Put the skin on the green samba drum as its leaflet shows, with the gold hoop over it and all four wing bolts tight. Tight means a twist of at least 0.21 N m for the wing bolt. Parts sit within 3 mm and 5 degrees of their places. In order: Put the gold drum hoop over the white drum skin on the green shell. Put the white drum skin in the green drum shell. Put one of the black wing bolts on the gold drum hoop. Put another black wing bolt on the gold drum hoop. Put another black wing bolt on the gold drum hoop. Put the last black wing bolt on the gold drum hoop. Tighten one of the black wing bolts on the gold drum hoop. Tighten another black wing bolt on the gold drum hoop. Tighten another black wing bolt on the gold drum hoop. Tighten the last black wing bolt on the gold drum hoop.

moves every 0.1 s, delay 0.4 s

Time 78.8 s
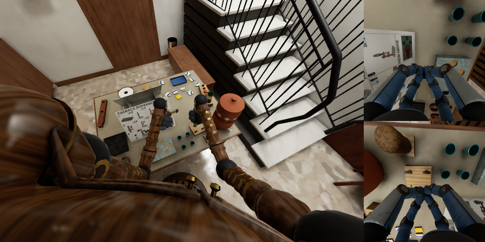C560 R528717372500600501405500532006t500487678i513498677m499512678r487502678e557666272 L467718366500600500595500468006t500512678i513498678m501487678r488501678e446675268

Lt502484490
Rt499515491i484508489r522493486 Lt502484490
Lt502484490 B498502499
Lt502484490 B493505498
Rt499515491i484509490r522492486 Lt502484490 B487509497
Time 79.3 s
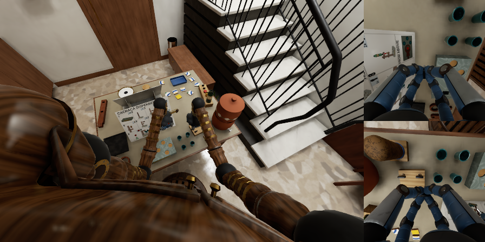C560 R525718367500600500405500532006t500487678i513498677m499512678r487502678e556667269 L467718366500600500595500468006t500512678i513498678m501487678r488501678e446675268

Rt499515491 Lt502484490 B481512496
Rt499515491 Lt502484490 B475516494
Rt499515491 Lt502484490 B471519492
Rt499515491r522491486 Lt502484490 B467522491
Rt498515491i484510490 Lt502484490 B462525491
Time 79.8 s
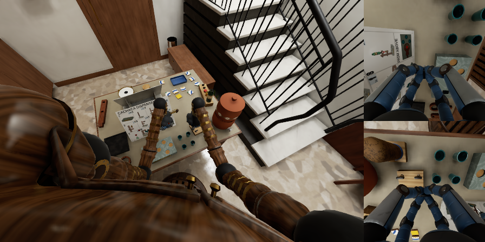C560 R524718366500600500405500532006t500487678i513498677m499512678r487501678e555667268 L467718365500600499595500468006t500512678i513498678m501487678r488501678e445675267

Rt498515491 Lt502484490 B458529489
Rt498515491 Lt502484490 B454531488
Rt498515491m503478486 Lt502484490 B451533488
Rt498515491 Lt502484490 B448535487
Rt498515491r522490486 Lt502484490 B446537486
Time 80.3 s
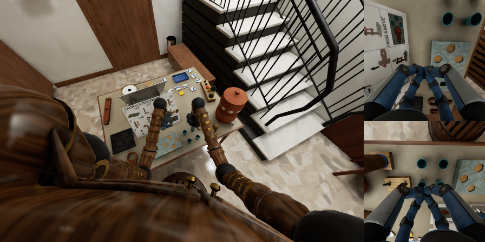C560 R524718366500600500405500532006t500487678i513498677m499512678r487501678e556667268 L467718366500600500595500468006t500512678i513498678m501487678r488501678e446675267

R500499499t498515491i484511490 Lt502484490 B444538485
Rt498515491 Lt502484490 B442539485
Rt498515491 Lt502484490 B441540485
Rt498515491 Lt502484490 B441540485
Rt498515491 Lt502484490 B441540485
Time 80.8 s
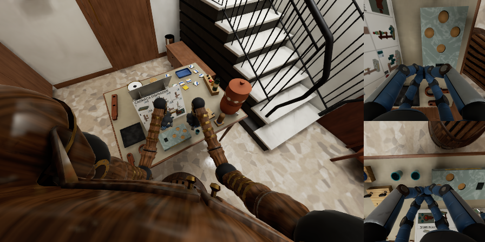C560 R525717367500600500405500532006t500487678i513499677m499512678r487501678e556667269 L467718366500600500595500468006t500512678i513498678m501487678r488501678e446675268

Rt498515491 Lt502484490 B441540485
Rt498515491r522489486 Lt502484490 B442539485
Rt498515491i485512491 Lt502484490 B444538486
Rt498515491 Lt502484490 B446536486
Rt498515491 Lt502484490 B449535487
